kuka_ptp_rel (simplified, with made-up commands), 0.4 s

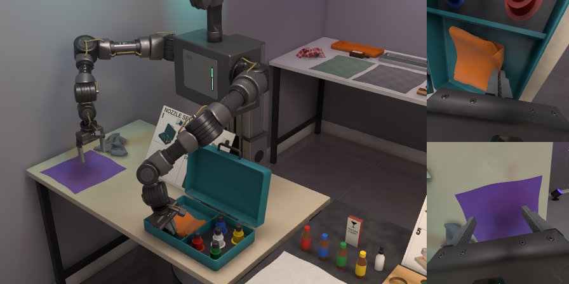R joints 98 29 -122 97 -61 3 -121, 532 -254 112, 0 0 -100, 99 12 0, 100. L joints 85 20 -129 59 -65 31 47, 539 305 29, -34 -5 -94, 93 11 -34, 4. Torso joints 793. Base. Camera 1457 1595 1230, -58 -67 -47, -75 66 -2

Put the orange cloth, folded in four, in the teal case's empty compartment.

L: PTP_REL {A1 0.86, A2 3.74, A3 3.05, A4 7.45, A5 2.28, A6 -8.10, A7 4.01}
L: GRIP(21.5)
